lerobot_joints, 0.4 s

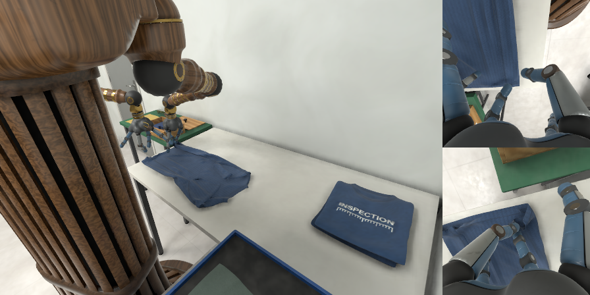R joints 1 74 -103 66 76 -62 155, 732 182 72, 13 13 -98, 10 -99 -12, 0, tips 0 -3 178, 115 0 177, -9 6 182, -116 0 177. L joints 58 81 -113 130 67 -79 92, 483 212 148, 0 0 -100, -96 -27 0, 36, tips 0 28 179, 146 0 157, 0 -28 179, -146 0 158. Torso joints 440. Base. Camera -422 -579 694, 83 31 -47, 31 -95 -8
{"right_j1.pos": 0.7, "right_j2.pos": 74.4, "right_j3.pos": -103.3, "right_j4.pos": 65.8, "right_j5.pos": 75.7, "right_j6.pos": -61.9, "right_j7.pos": 155.1, "right_grip.pos": 0, "right_thumb_x.pos": 0.0, "right_thumb_y.pos": -3.3, "right_thumb_z.pos": 178.3, "right_index_x.pos": 115.4, "right_index_y.pos": 0.0, "right_index_z.pos": 177.0, "right_middle_x.pos": -9.0, "right_middle_y.pos": 6.5, "right_middle_z.pos": 182.0, "right_ring_x.pos": -115.9, "right_ring_y.pos": 0.0, "right_ring_z.pos": 177.0, "left_j1.pos": 57.9, "left_j2.pos": 80.6, "left_j3.pos": -113.3, "left_j4.pos": 130.1, "left_j5.pos": 67.3, "left_j6.pos": -78.8, "left_j7.pos": 92.1, "left_grip.pos": 18, "left_thumb_x.pos": 0.0, "left_thumb_y.pos": 27.7, "left_thumb_z.pos": 178.8, "left_index_x.pos": 146.4, "left_index_y.pos": 0.0, "left_index_z.pos": 157.1, "left_middle_x.pos": -0.1, "left_middle_y.pos": -27.9, "left_middle_z.pos": 178.7, "left_ring_x.pos": -145.8, "left_ring_y.pos": 0.0, "left_ring_z.pos": 157.8, "t1.pos": 440.0, "forward.pos": 0.0, "left.pos": 0.0, "turn_left.pos": 0.0}

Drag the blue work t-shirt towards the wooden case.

{"right_j1.pos": -2.6, "right_j2.pos": 72.9, "right_j3.pos": -103.0, "right_j4.pos": 62.2, "right_j5.pos": 74.6, "right_j6.pos": -62.9, "right_j7.pos": 161.3, "right_grip.pos": 0, "right_thumb_x.pos": 0.0, "right_thumb_y.pos": 20.0, "right_thumb_z.pos": 162.3, "right_index_x.pos": 115.9, "right_index_y.pos": 0.0, "right_index_z.pos": 177.2, "right_middle_x.pos": 0.1, "right_middle_y.pos": -34.9, "right_middle_z.pos": 152.7, "right_ring_x.pos": -115.7, "right_ring_y.pos": 0.0, "right_ring_z.pos": 177.1, "left_j1.pos": 57.8, "left_j2.pos": 80.6, "left_j3.pos": -113.2, "left_j4.pos": 130.1, "left_j5.pos": 67.3, "left_j6.pos": -78.8, "left_j7.pos": 92.1, "left_grip.pos": 18, "left_thumb_x.pos": 0.0, "left_thumb_y.pos": 27.8, "left_thumb_z.pos": 178.8, "left_index_x.pos": 146.3, "left_index_y.pos": 0.0, "left_index_z.pos": 157.2, "left_middle_x.pos": -0.1, "left_middle_y.pos": -28.0, "left_middle_z.pos": 178.6, "left_ring_x.pos": -146.0, "left_ring_y.pos": 0.0, "left_ring_z.pos": 157.7, "t1.pos": 440.0, "forward.pos": 0.0, "left.pos": 0.0, "turn_left.pos": 0.0}
